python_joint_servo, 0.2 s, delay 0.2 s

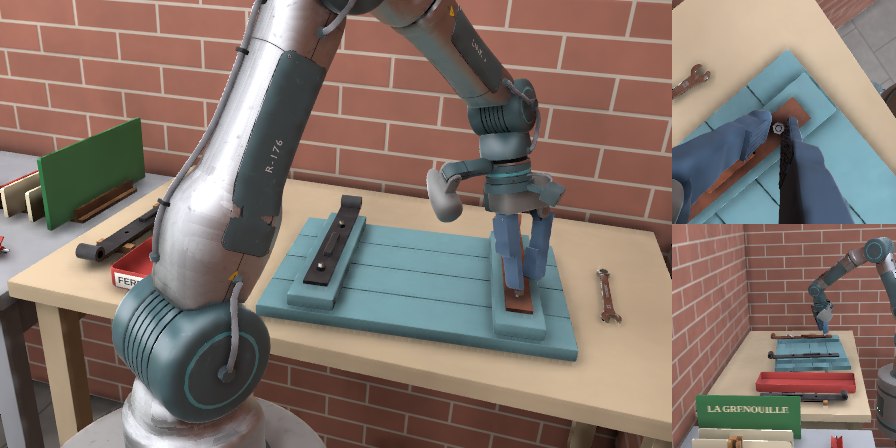R joints 33 19 108 -20 55 -58, 406 -328 76, -16 -23 -96, -61 79 -9, 16. Torso joints 29. Base. Camera -460 -280 518, 88 23 -41, 27 -96 4
arm.servo_j([0.578, 0.327, 1.881, -0.350, 0.965, -1.021])
arm.gripper.move(0.016)
torso.move(0.029)
base.move(0.000, 0.000, 0.000)

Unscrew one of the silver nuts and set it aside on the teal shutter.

arm.servo_j([0.573, 0.309, 1.911, -0.353, 0.901, -0.132])
